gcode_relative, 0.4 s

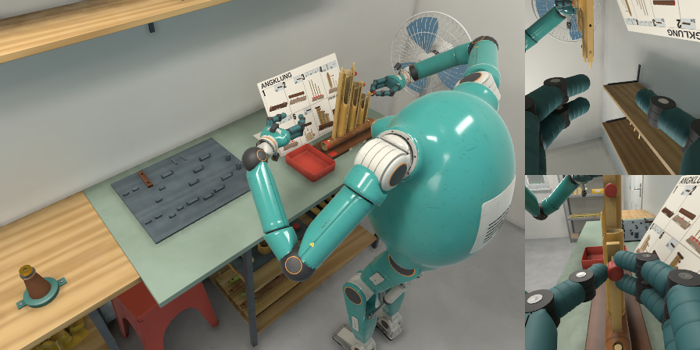R 416 -303 181, 6 100 -5, 100 -6 1, 5, tips 0 -12 145, 12 10 147, -12 10 146. L 374 201 293, 38 -93 -1, 93 38 0, 40, tips 0 29 145, 12 -28 147, -12 -28 147. Base. Camera -370 911 961, 59 -46 -66, -63 -77 -2

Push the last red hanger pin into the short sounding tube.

T1 G91 G1 X-0.3 Y5.6 Z-1.3 A1.7 B-0.1 C0.0 S0.0
T2 G91 G1 X0.0 Y0.0 Z0.0 A0.0 B0.0 C0.0 S40.7
